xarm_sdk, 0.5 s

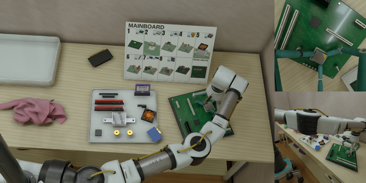R 597 -628 5, 0 1 -100, 90 43 1, 44, tips 0 -28 168, 25 14 168, -25 15 168. Base. Camera -183 -371 1472, 48 6 -88, 17 -99 3
arm.set_servo_cartesian([596.7, -627.6, 5.1, 179.6, -0.5, 115.8])
arm.set_gripper_position(213)
arm.move_thumb(0.0, -27.5, 168.0)
arm.move_index(24.7, 14.3, 167.9)
arm.move_middle(-24.8, 14.7, 167.8)
base.move(0.0, 0.0, 0.0)

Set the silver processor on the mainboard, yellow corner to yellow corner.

arm.set_servo_cartesian([596.6, -628.5, 5.4, 180.0, 0.0, 116.1])
arm.set_gripper_position(129)
arm.move_thumb(0.0, -24.5, 166.2)
arm.move_index(19.9, 12.0, 165.7)
arm.move_middle(-22.0, 12.9, 166.0)
base.move(0.0, 0.1, 0.0)
